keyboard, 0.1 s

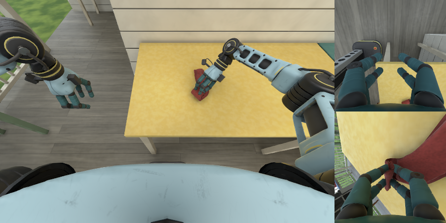R 169 500 391, -49 81 -32, 68 59 44, 1, tips 18 -8 132, 19 9 132, -19 5 131, -19 -15 132. L -308 371 244, 0 100 0, 0 0 100, 32, tips 18 25 131, 19 -24 131, -19 -24 131, -19 24 131. Base. Head 0 62. Camera 1342, 0 88 47, 100 0 0

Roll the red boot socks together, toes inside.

R> d1 k1 j1 x1
